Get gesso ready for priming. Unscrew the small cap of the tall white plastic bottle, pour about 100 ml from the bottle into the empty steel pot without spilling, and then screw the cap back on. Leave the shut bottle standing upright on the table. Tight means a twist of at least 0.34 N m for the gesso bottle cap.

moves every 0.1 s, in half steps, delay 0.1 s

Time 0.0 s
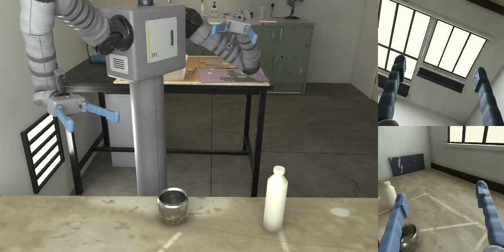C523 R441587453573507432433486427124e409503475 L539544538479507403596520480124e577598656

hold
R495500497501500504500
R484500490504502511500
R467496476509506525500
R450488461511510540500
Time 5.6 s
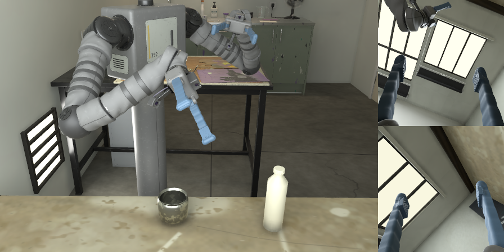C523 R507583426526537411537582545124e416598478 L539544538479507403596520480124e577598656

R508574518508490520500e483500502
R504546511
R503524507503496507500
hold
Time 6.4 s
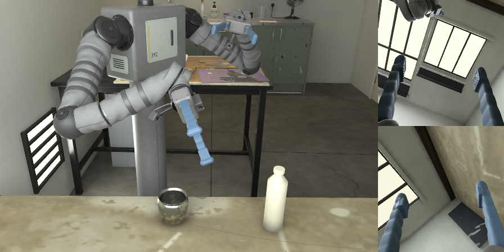C523 R509596429527543414524583550124e414598479 L539544538479507403596519480124e577598656

R516518512484486517500 L499508487501504486500
R523526518476478525500 L498512481503506480500
R533536524465470535500e484508508 L497516477503508472500
R539542528459464542500e480506508 L496520472503510468500
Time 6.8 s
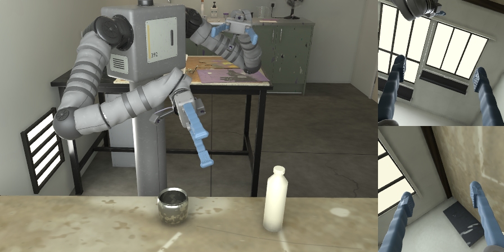C523 R512599431531537412509591542105e413600480 L539546535477510403597511478124e579595655

R544548531456462545500e480504508 L497520470504512464500
R544548533454460547500 L497522469504512464500
R546550533454458547500 L497522470504514464500
R545550535454458547500 L497522470504514464500
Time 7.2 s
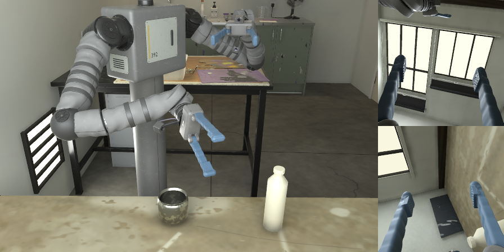C523 R519606436541525412479596517105e410600481 L538549530473517405596493472124e582590653

R545552535454458547500 L494522472504514464500
R545550535454458547500e484494498 L494522472502514464500
R545550535454458547500e487490495 L494524472502514466500
R545552535454458547500e491486494 L494524472502516466500
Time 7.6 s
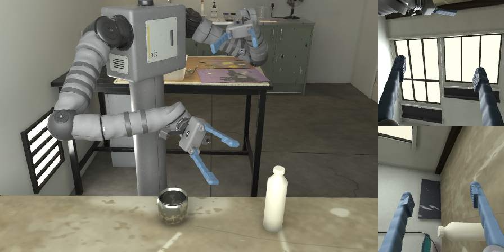C523 R526614442555516418454588487105e408600482 L537553526470524408590475464124e584585649

R545552535454458547500 L494524472504516466500
R545552535456458547500 L494524474504516466500
R545552537456458547500 L496522474504516466500
R545552537456458547500 L496522474502516466500
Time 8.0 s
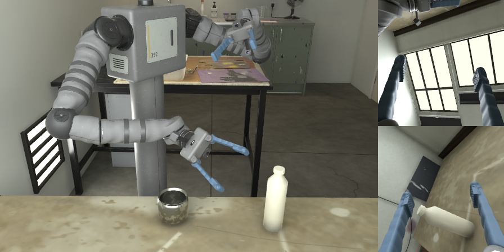C523 R533622447569513428440567455105e407599481 L536556522467531411580459456124e586580645

R543554537454458547500 L496524474502518466500
R543552535454458547500 L493524476504518466500
R543554535454458547500 L495522478503516468500
R543552535456460547500 L494518480503514472500
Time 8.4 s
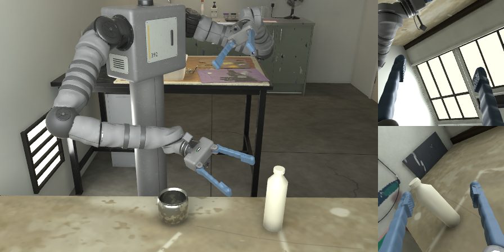C523 R540630453579516441440536429105e409597479 L536560518465538414567446449124e588575641

R539550534459462544500 L497516485501510478500
R534544531464466539500e527476482 L498512489501508486500
R526534522472474530500
R519524517480480522500 L499502498501502496500
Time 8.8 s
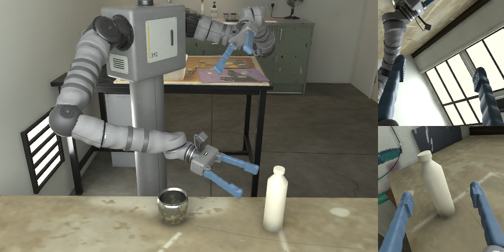C523 R546638458585523453450507414105e413594477 L535562516465542416559440445124e588572638

R510514509489488514500
R505508505494494507500
hold
hold
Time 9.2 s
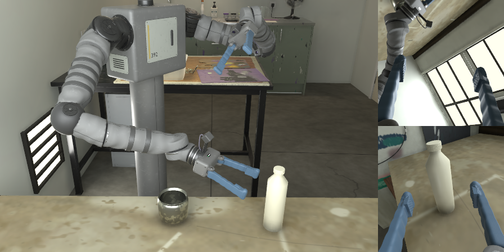C523 R547640459586526456454500411105e414593476 L535562515465543417558440445124e588572638

hold
R509504496
R519510490
R538520480
R554530472
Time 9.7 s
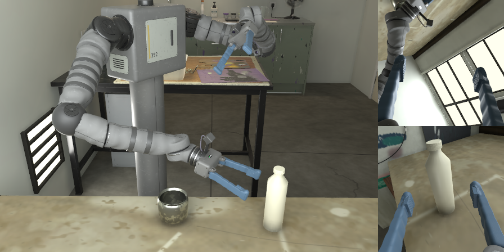C523 R550641457586526456454500411105e416594476 L535562515465543417558440445124e588572638

R567538467
R572540464
R566536466
R556528472500500500460
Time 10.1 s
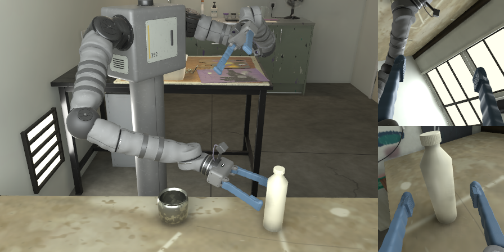C523 R560647452586526456455500411105e426599479 L535562515465543417558440445124e588572638

R540520481500500500460
R527512488500500500460
R514508493
R507504496500500500460
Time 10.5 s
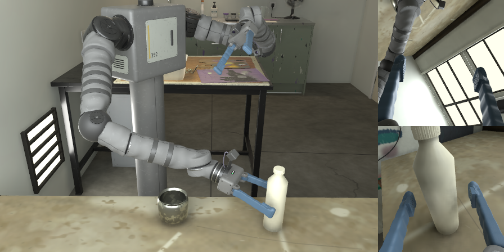C523 R566649449586526456455500411074e432601481 L535562515465543417558440445124e588572638

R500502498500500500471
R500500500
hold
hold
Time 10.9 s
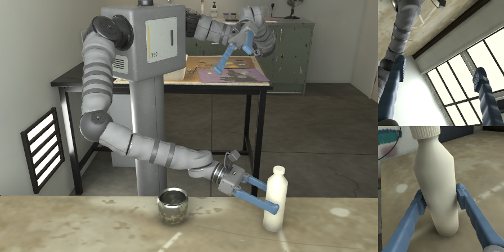C523 R566649449586526456455500411052e432602481 L535562515465543417558440445124e588572638

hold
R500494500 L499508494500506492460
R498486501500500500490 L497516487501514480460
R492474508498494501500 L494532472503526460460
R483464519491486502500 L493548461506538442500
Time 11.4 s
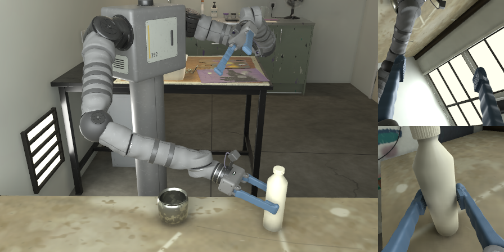C523 R566649449586526456455500411051e432601480 L535564514464545418552437443123e589570636

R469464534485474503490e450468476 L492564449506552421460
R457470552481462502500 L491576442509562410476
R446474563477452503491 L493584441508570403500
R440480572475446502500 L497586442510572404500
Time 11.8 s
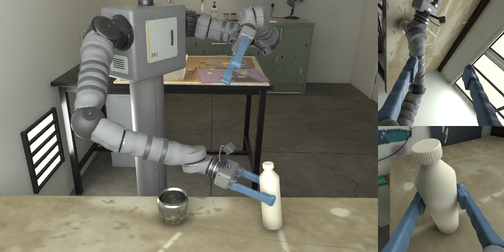C523 R561643455591524466467492406053e423596477 L533573506465562429507426433084e588558623

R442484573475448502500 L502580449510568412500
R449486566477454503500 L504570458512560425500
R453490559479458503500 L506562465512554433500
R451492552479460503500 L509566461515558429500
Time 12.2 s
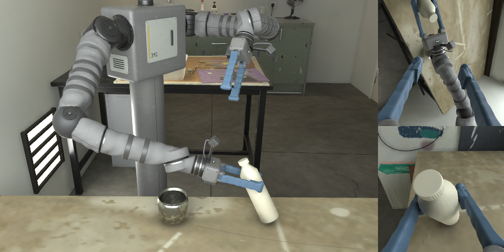C523 R553641466597522489494479402054e410600481 L533586498475579444450440437068e583546609

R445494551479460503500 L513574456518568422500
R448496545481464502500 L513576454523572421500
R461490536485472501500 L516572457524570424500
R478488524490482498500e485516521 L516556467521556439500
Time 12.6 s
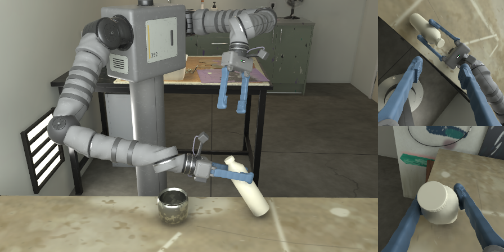C523 R545640474597524507515469406048e402610491 L535597492492591459413473458068e573536593

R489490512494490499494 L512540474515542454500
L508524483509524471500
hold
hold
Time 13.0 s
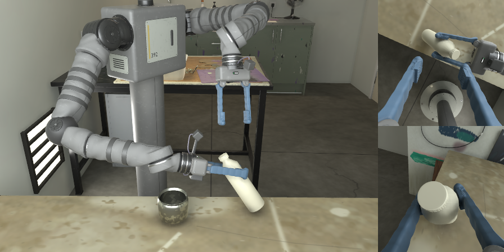C523 R543639476596524512520466408048e401610492 L537604488506594466402499478068e565532585

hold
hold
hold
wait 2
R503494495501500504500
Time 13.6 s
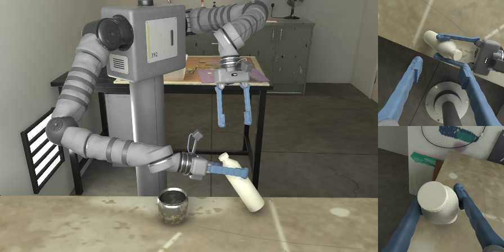C523 R543639476596524512520466408048e401610492 L537604487508594467402500479068e565532585

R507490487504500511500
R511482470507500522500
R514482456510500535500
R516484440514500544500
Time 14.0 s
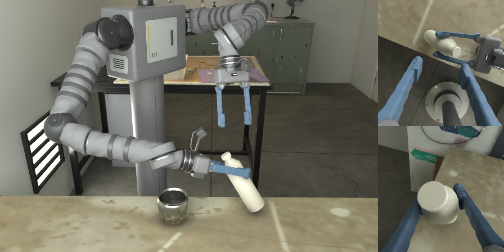C523 R545637473593533513524471407048e404602484 L537604487508594467402500479068e565532585

R516492432517502551500
R515500426516502555500
R515504426516504555500
R514508433513502550500
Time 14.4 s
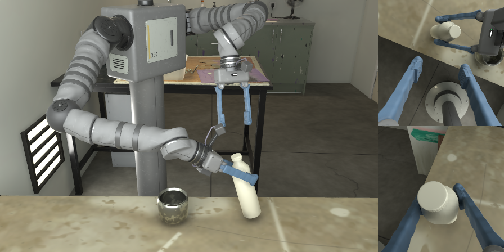C523 R547637462580557518530488405048e415589473 L537604487508594467402500479068e565532585

R513512444512502544500
R509516461507502530500
R506518475506502520500
R503518488
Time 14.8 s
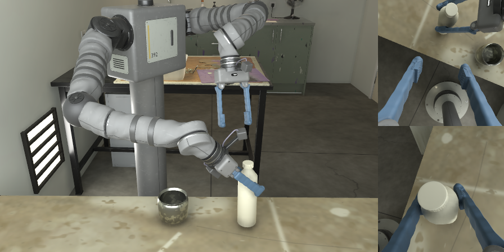C523 R549640455568571521530500405048e427585471 L537604487508594467402500479068e565532585

R501514494
R500508498
hold
hold
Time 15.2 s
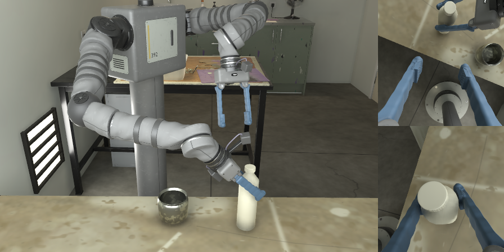C523 R549641454567571521530501404048e429585471 L537604487507594467402500479068e565532585

R498504500
R500506500500500502537
R500508500
hold
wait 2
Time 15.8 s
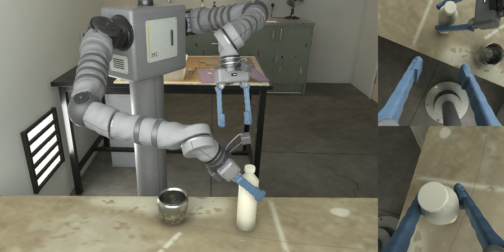C523 R549642454566572521530501405069e429585471 L537604487507594467402500479068e565532585

hold
R500500500500500498500
R500502500501500494500
R498506501503500486500
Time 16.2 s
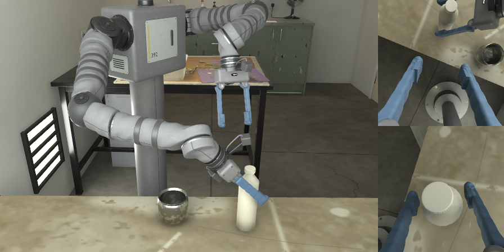C523 R549642454566572521530501405085e429586471 L537604487507594467402500479068e565532585

R496512501508500475500
R494518501511500463500
R494522499515500454500
R493526496516500448500
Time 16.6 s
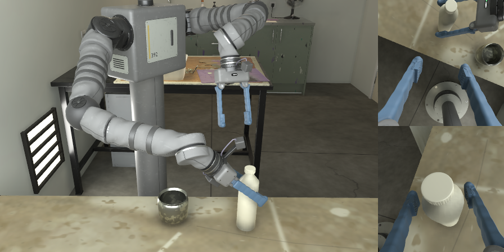C523 R549644454575561524530501405085e424592475 L537604487507594466402500479068e565532585

R493526496516502448500
R491526496514502450500
R493520496512502458500
R493516496507502469500
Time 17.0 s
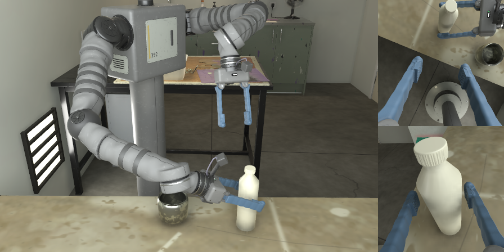C523 R548648454589537528530501405085e424605483 L537604487507594466402500479068e565532585

R496508499505502481500
hold
hold
hold
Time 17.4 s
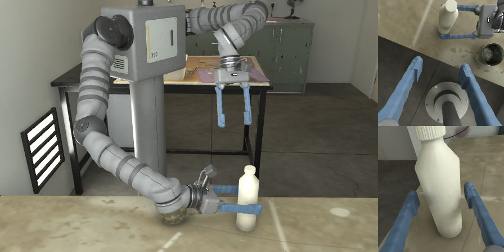C523 R547649454592526528529500404085e425609486 L537604487507594467402500479068e565532585

hold
R499500496500500500460
R498500491
R498500489
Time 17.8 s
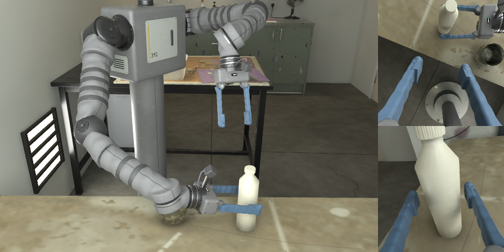C523 R547649453592526528529500404085e425609486 L537604487507594467402500479068e565532585

hold
hold
hold
hold
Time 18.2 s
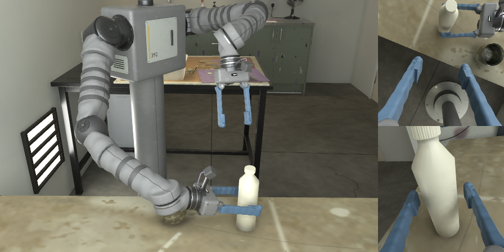C523 R547649452592526528529500404061e426609486 L537604487507594467402500479068e565532585

hold
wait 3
R500500500500500500492
hold
hold
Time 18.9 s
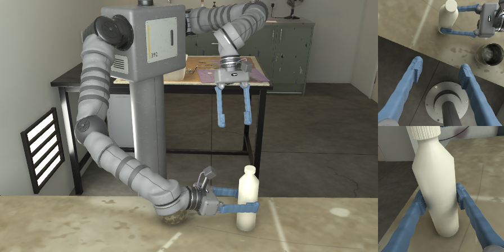C523 R547649452592526528529500404050e426609486 L537604487507594467402500479068e565532585

R500494502
R499486504
R496474516494502499500
R495464532486502497504
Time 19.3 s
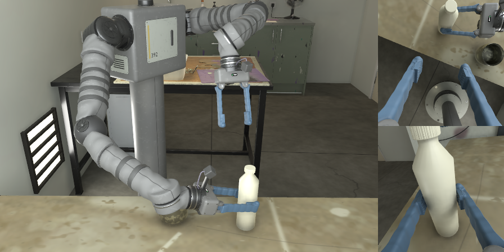C523 R547648453592526528529499404049e424608486 L537604487507594467402500479068e565532585

R490460559475506492500
R487458583465508490500
R485462599460510486500
R484466601460510486500
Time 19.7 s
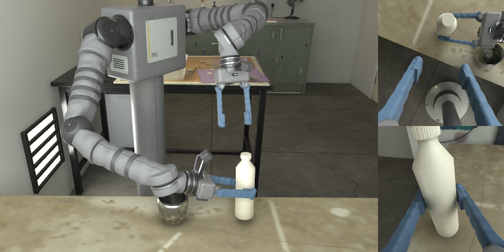C523 R545643463594527519525483405049e411609488 L537604487507594467402500479068e565532585

R486474587468506488500
R491480566475504492500
R493486537485502494500
hold
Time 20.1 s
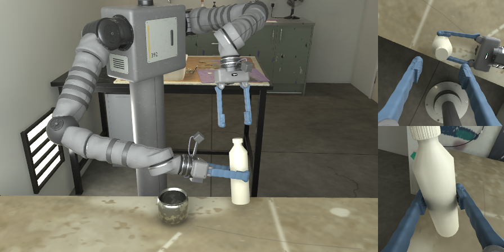C523 R543639475596525512520467408050e402609491 L537604487507594467402500479068e565532585

hold
R500498502
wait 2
L500508498500504498484
L501518494500508498500
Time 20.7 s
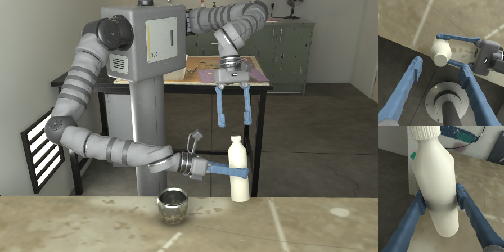C523 R543639476596524512520466408050e401609491 L537604487507594467402500479068e565532585

L502532490501512496500
L504542484501514494500
L502546484501514496500
L502542484501510496500
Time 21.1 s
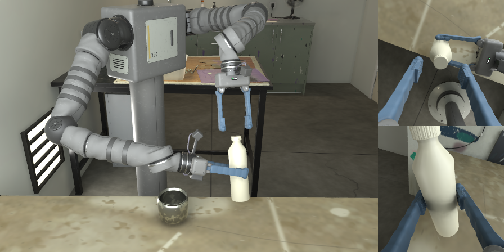C523 R543639476596524512520466408050e401609491 L537609486507594467401502485052e564535583

L503532488
L502522492
L501514496
hold
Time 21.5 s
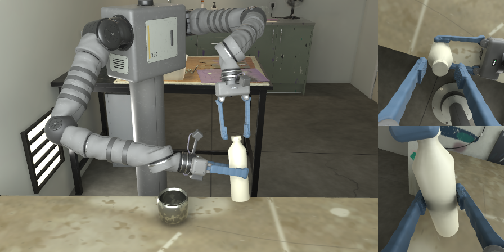C523 R543639476596524512520466408050e401609491 L537614484507594467401504488052e563538582

hold
L500500500498500500466
hold
hold
